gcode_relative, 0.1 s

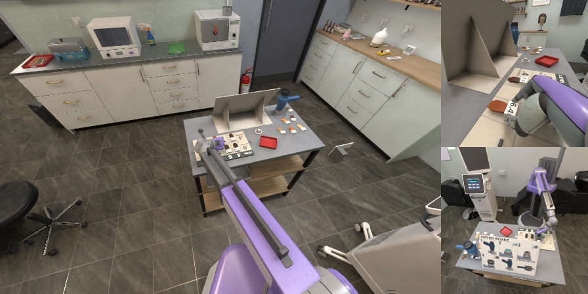R 682 464 31, 51 37 -78, 59 -81 0, 7, tips 15 28 121, 15 68 123, 7 32 71, -8 28 64, -17 31 56. Base. Head 20 50. Camera 28 199 818, 60 22 -77, 34 -94 0

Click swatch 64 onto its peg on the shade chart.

G91 G1 X0.1 Y0.0 Z-1.0 A0.0 B0.0 C0.0 S0.0
